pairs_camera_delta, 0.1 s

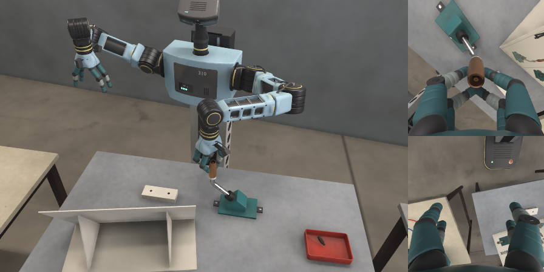R -434 -203 1260, -1 77 63, 94 23 -27, 112, tips 19 -66 131, 19 66 131, -19 66 131, -19 -66 131. L 15 100 1119, -1 77 64, -76 41 -50, 17, tips 17 16 129, 19 -17 130, -19 -4 126, -19 4 126. Base. Camera 972, 1 -77 -63

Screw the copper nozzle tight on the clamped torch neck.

R: position x=+0 y=+0 z=-1 thumb thumb_x=+0 thumb_y=+0 thumb_z=+0 index index_x=+0 index_y=+0 index_z=+0 middle middle_x=+0 middle_y=+0 middle_z=+0 ring ring_x=+0 ring_y=+0 ring_z=+0 | L: position x=+12 y=-2 z=+2 rotation rx=-0.7 ry=+26.2 rz=+21.7 grip=-15 thumb thumb_x=+1 thumb_y=-38 thumb_z=-26 index index_x=+0 index_y=+51 index_z=-51 middle middle_x=+0 middle_y=+38 middle_z=-40 ring ring_x=+0 ring_y=-38 ring_z=-40 | base forward=+0 left=+0 turn_left=+0.0
